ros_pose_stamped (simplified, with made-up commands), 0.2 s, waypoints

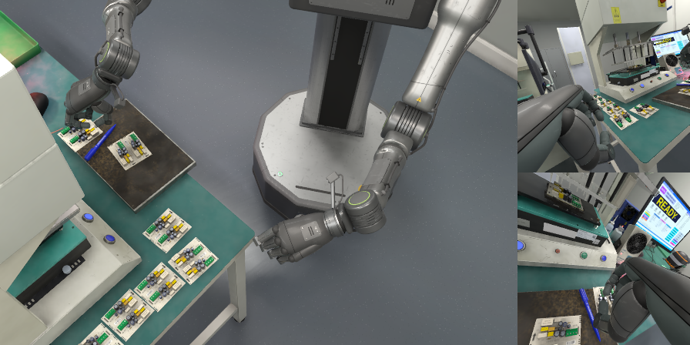R 502 -622 116, 0 1 -100, 37 -93 -1, 3, tips 21 39 126, 22 69 127, 7 52 87, -12 48 77, -25 47 70. L 715 -117 115, -3 -57 -82, -65 63 -42, 11, tips 20 -35 127, 21 -75 128, 7 -52 87, -12 -48 77, -26 -47 70. Camera 1240 -37 1329, -49 -10 -86, -21 98 1
right_pose: {position: {x: 0.5019, y: -0.6220, z: 0.1165}, orientation: {x: -0.982, y: -0.190, z: -0.001, w: 0.004}}
right_gripper: {position: 0.0031}
right_thumb: {thumb_x: 0.0211, thumb_y: 0.0394, thumb_z: 0.1257}
right_index: {index_x: 0.0225, index_y: 0.0689, index_z: 0.1267}
right_middle: {middle_x: 0.0074, middle_y: 0.0518, middle_z: 0.0867}
right_ring: {ring_x: -0.0117, ring_y: 0.0480, ring_z: 0.0771}
right_little: {little_x: -0.0252, little_y: 0.0468, little_z: 0.0696}
left_pose: {position: {x: 0.7150, y: -0.1173, z: 0.1146}, orientation: {x: 0.328, y: -0.896, z: 0.275, w: 0.119}}
left_gripper: {position: 0.0113}
left_thumb: {thumb_x: 0.0202, thumb_y: -0.0346, thumb_z: 0.1267}
left_index: {index_x: 0.0214, index_y: -0.0753, index_z: 0.1283}
left_middle: {middle_x: 0.0072, middle_y: -0.0520, middle_z: 0.0874}
left_ring: {ring_x: -0.0118, ring_y: -0.0478, ring_z: 0.0772}
left_little: {little_x: -0.0257, little_y: -0.0468, little_z: 0.0702}

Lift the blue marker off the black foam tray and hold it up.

right_pose: {position: {x: 0.5049, y: -0.6322, z: 0.0925}, orientation: {x: -0.995, y: -0.100, z: -0.001, w: 0.000}}
right_gripper: {position: 0.0085}
right_thumb: {thumb_x: 0.0208, thumb_y: 0.0368, thumb_z: 0.1277}
right_index: {index_x: 0.0211, index_y: 0.0754, index_z: 0.1297}
right_middle: {middle_x: 0.0074, middle_y: 0.0523, middle_z: 0.0885}
right_ring: {ring_x: -0.0122, ring_y: 0.0478, ring_z: 0.0789}
right_little: {little_x: -0.0250, little_y: 0.0468, little_z: 0.0711}
left_pose: {position: {x: 0.7136, y: -0.1771, z: 0.1100}, orientation: {x: 0.260, y: -0.902, z: 0.316, w: 0.136}}
left_gripper: {position: 0.0144}
left_thumb: {thumb_x: 0.0200, thumb_y: -0.0323, thumb_z: 0.1276}
left_index: {index_x: 0.0207, index_y: -0.0794, index_z: 0.1294}
left_middle: {middle_x: 0.0072, middle_y: -0.0520, middle_z: 0.0886}
left_ring: {ring_x: -0.0118, ring_y: -0.0478, ring_z: 0.0784}
left_little: {little_x: -0.0255, little_y: -0.0469, little_z: 0.0712}
